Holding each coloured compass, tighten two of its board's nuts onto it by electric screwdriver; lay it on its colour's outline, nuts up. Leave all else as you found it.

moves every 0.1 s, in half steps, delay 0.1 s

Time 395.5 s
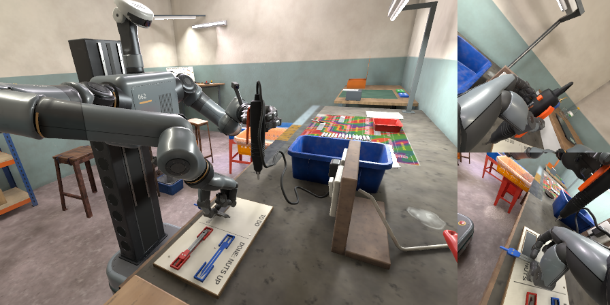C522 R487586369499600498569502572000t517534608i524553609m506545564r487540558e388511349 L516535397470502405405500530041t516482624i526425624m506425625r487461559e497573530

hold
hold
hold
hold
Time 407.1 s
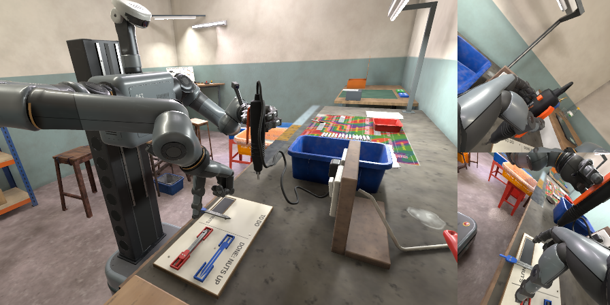C522 R484579370499600497565503576070t517487622i529605624m506543574r487540567e386510351 L516536397470502405405500530041t516482624i526425624m506425625r487461559e496572530

L525498490 B486500500
R498498502 L523496490 B486500500
L525498488 B485500500
L525498488 B485500500
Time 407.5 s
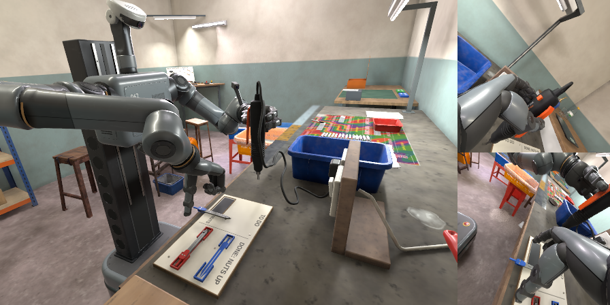C522 R478579373499600497565503576070t517487622i529605624m506543574r487540567e379510354 L516536397470502405405500530041t516482624i526425624m506425625r487461559e491570531

L523496490 B486500500
L519496492 B488500500
L517498493 B490500500
L512498495 B493500500
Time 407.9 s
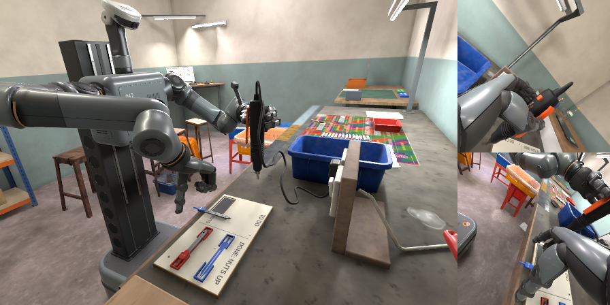C522 R473579376499600497565503576070t517487622i529605624m506543574r487540567e374510356 L516535398470502405405500530041t516482624i526425624m506425625r487461559e488569531

L508498497 B496500500
hold
hold
hold
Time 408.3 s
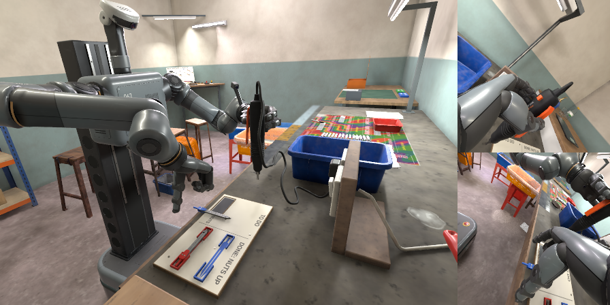C522 R472579376499600497565503576070t517487622i529605624m506543574r487540567e373510357 L516536398470502405405500530041t516482624i526425624m506425625r487461559e487568531

hold
hold
hold
hold
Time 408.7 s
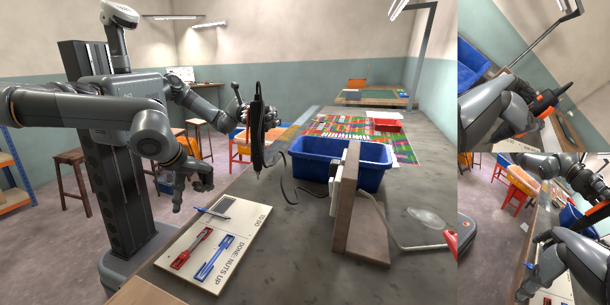C522 R472579376499600497565503576070t517487622i529605624m506543574r487540567e373510357 L516536398470502405405500530041t516482624i526425624m506425625r487461559e487568531

hold
hold
hold
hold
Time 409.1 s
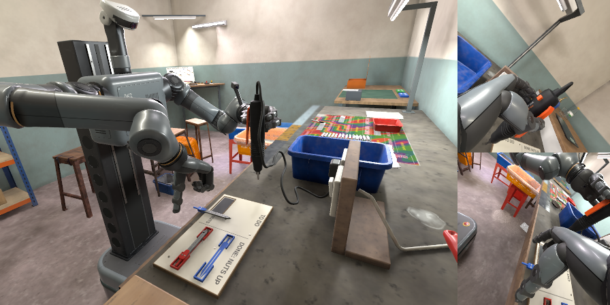C522 R472579376499600497565503576070t517487622i529605624m506543574r487540567e373510357 L516536398470502405405500530041t516482624i526425624m506425625r487461559e487568531

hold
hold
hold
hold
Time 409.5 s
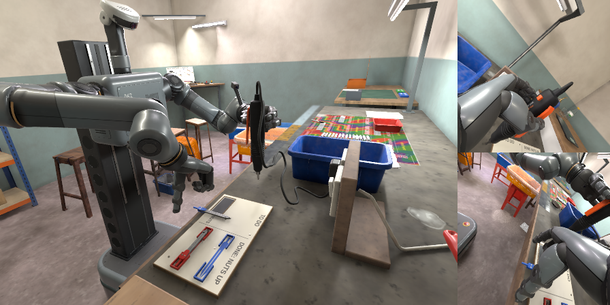C522 R472579376499600497565503576070t517487622i529605624m506543574r487540567e373510357 L516536398470502405405500530041t516482624i526425624m506425625r487461559e487568531

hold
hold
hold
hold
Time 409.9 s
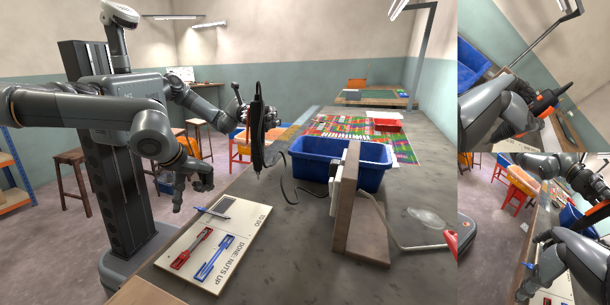C522 R472579376499600497565503576070t517487622i529605624m506543574r487540567e373510357 L516536398470502405405500530041t516482624i526425624m506425625r487461559e487568531

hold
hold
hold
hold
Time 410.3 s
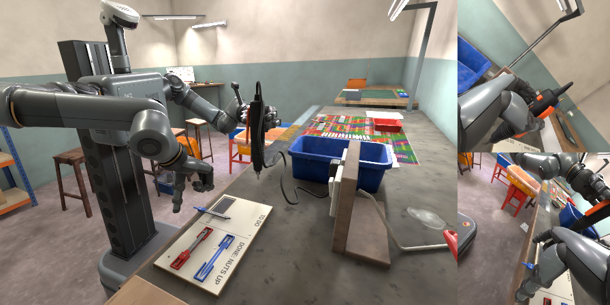C522 R472579376499600497565503576070t517487622i529605624m506543574r487540567e373510357 L516536398470502405405500530041t516482624i526425624m506425625r487461559e487568531

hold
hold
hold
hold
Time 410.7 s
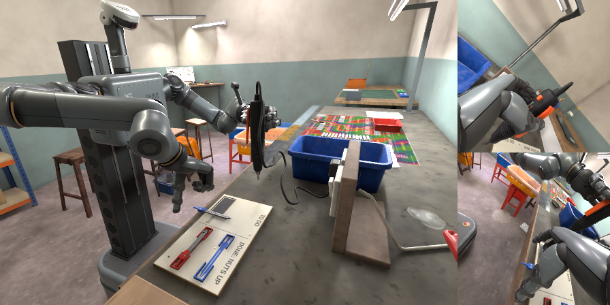C522 R472579376499600497565503576070t517487622i529605624m506543574r487540567e373510357 L516536398470502405405500530041t516482624i526425624m506425625r487461559e487568531

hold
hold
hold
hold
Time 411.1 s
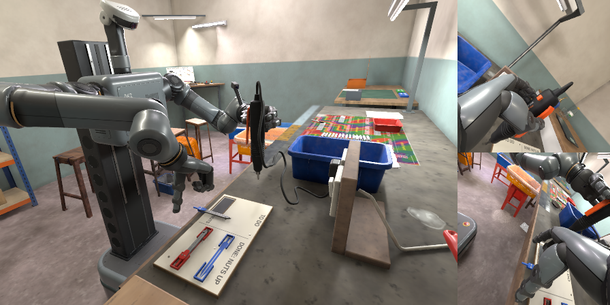C522 R472579376499600497565503576070t517487622i529605624m506543574r487540567e373510357 L516536398470502405405500530041t516482624i526425624m506425625r487461559e487568531

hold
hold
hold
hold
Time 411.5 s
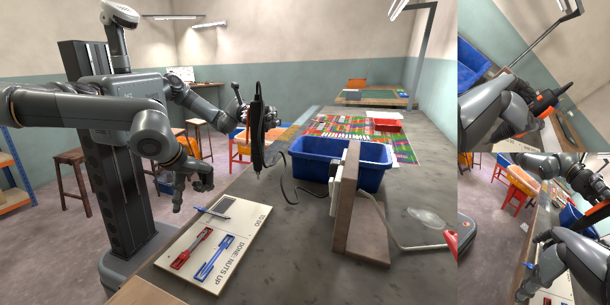C522 R472579376499600497565503576070t517487622i529605624m506543574r487540567e373510357 L516536398470502405405500530041t516482624i526425624m506425625r487461559e487568531

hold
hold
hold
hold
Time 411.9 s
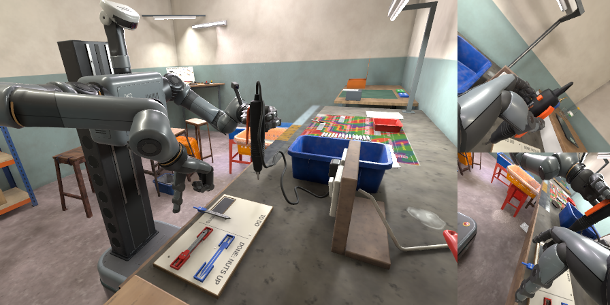C522 R472579376499600497565503576070t517487622i529605624m506543574r487540567e373510357 L516536398470502405405500530041t516482624i526425624m506425625r487461559e487568531

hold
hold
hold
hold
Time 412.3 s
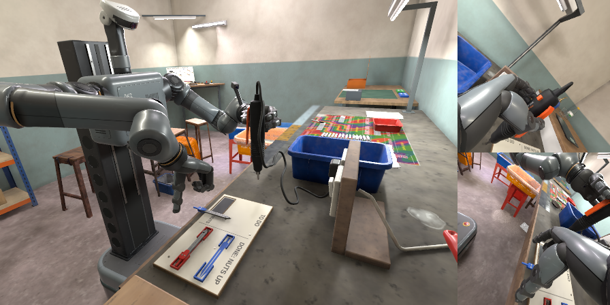C522 R472579376499600497565503576070t517487622i529605624m506543574r487540567e373510357 L516536398470502405405500530041t516482624i526425624m506425625r487461559e487568531

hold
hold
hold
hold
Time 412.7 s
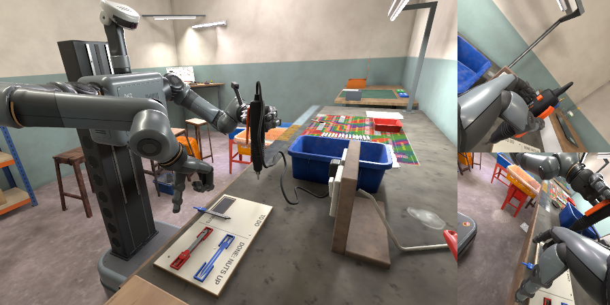C522 R472579376499600497565503576070t517487622i529605624m506543574r487540567e373510357 L516536398470502405405500530041t516482624i526425624m506425625r487461559e487568531

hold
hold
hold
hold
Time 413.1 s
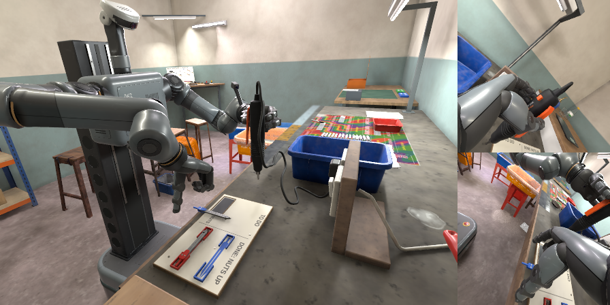C522 R472579376499600497565503576070t517487622i529605624m506543574r487540567e373510357 L516536398470502405405500530041t516482624i526425624m506425625r487461559e487568531

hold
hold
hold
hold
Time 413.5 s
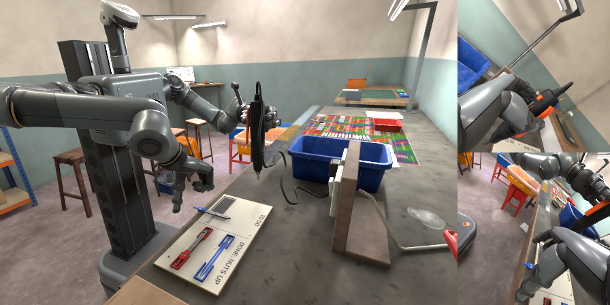C522 R472579376499600497565503576070t517487622i529605624m506543574r487540567e373510357 L516536398470502405405500530041t516482624i526425624m506425625r487461559e487568531

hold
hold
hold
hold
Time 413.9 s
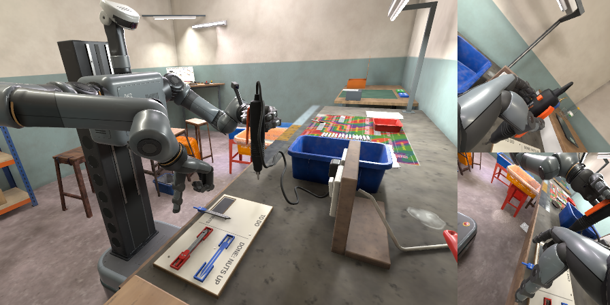C522 R472579376499600497565503576070t517487622i529605624m506543574r487540567e373510357 L516536398470502405405500530041t516482624i526425624m506425625r487461559e487568531

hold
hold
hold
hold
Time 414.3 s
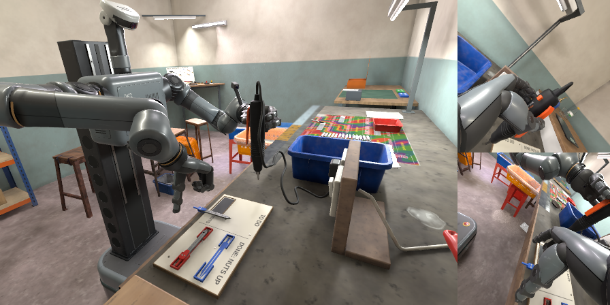C522 R472579376499600497565503576070t517487622i529605624m506543574r487540567e373510357 L516536398470502405405500530041t516482624i526425624m506425625r487461559e487568531

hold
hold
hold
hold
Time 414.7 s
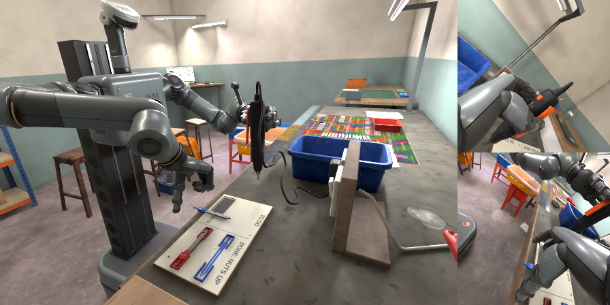C522 R472579376499600497565503576070t517487622i529605624m506543574r487540567e373510357 L516536398470502405405500530041t516482624i526425624m506425625r487461559e487568531

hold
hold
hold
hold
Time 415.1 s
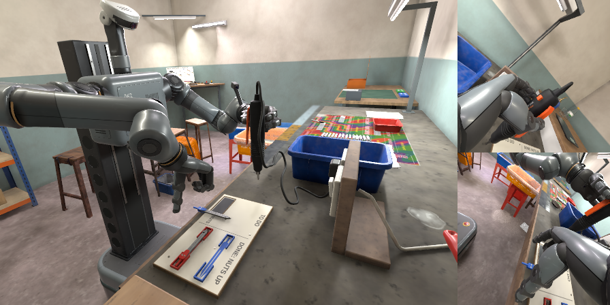C522 R472579376499600497565503576070t517487622i529605624m506543574r487540567e373510357 L516536398470502405405500530041t516482624i526425624m506425625r487461559e487568531

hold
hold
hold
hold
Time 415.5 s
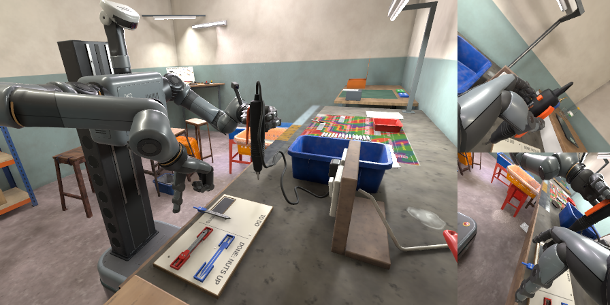C522 R472579376499600497565503576070t517487622i529605624m506543574r487540567e373510357 L516536398470502405405500530041t516482624i526425624m506425625r487461559e487568531

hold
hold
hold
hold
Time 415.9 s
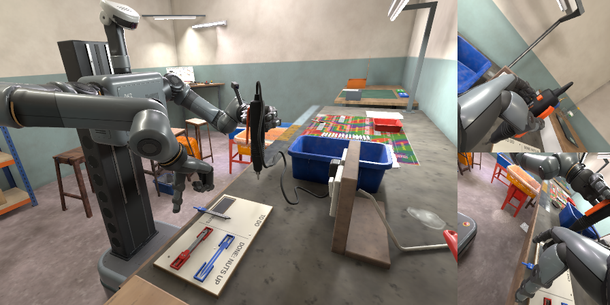C522 R472579376499600497565503576070t517487622i529605624m506543574r487540567e373510357 L516536398470502405405500530041t516482624i526425624m506425625r487461559e487568531

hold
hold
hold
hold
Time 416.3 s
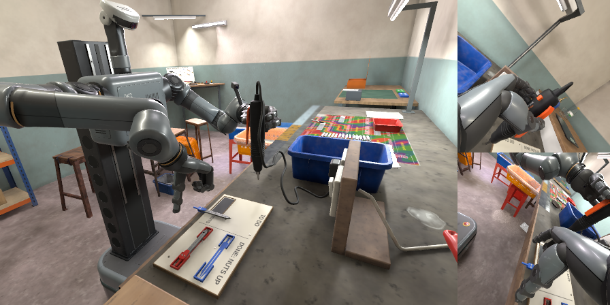C522 R472579376499600497565503576070t517487622i529605624m506543574r487540567e373510357 L516536398470502405405500530041t516482624i526425624m506425625r487461559e487568531

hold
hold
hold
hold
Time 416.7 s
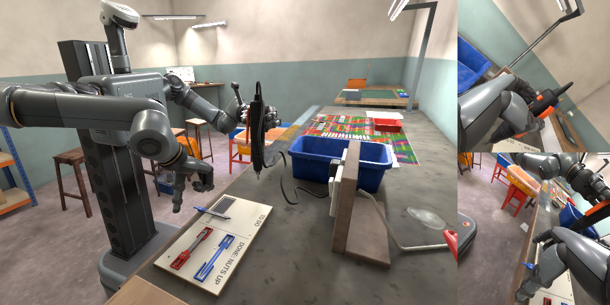C522 R472579376499600497565503576070t517487622i529605624m506543574r487540567e373510357 L516536398470502405405500530041t516482624i526425624m506425625r487461559e487568531

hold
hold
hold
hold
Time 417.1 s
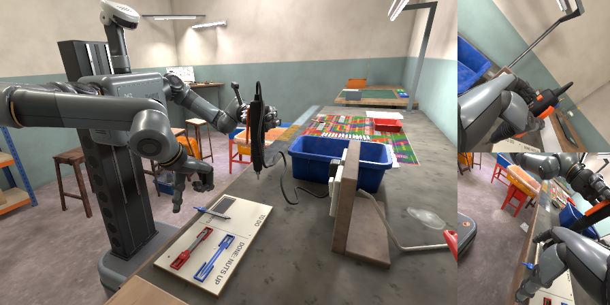C522 R472579376499600497565503576070t517487622i529605624m506543574r487540567e373510357 L516536398470502405405500530041t516482624i526425624m506425625r487461559e487568531

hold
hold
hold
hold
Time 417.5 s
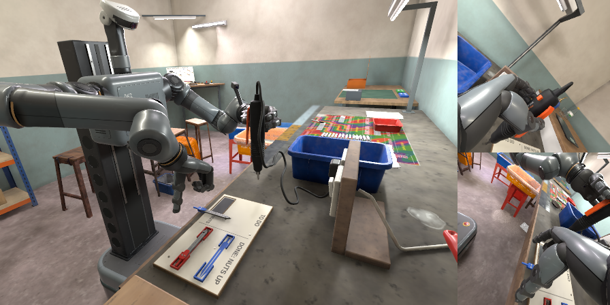C522 R472579376499600497565503576070t517487622i529605624m506543574r487540567e373510357 L516536398470502405405500530041t516482624i526425624m506425625r487461559e487568531

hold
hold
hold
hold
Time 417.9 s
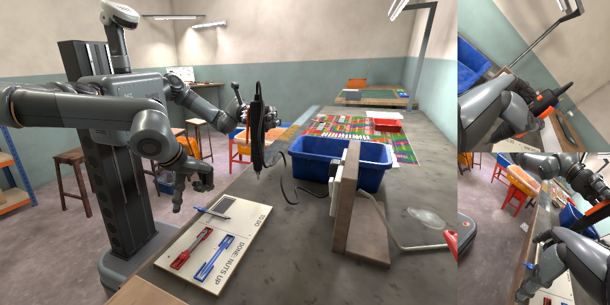C522 R472579376499600497565503576070t517487622i529605624m506543574r487540567e373510357 L516536398470502405405500530041t516482624i526425624m506425625r487461559e487568531

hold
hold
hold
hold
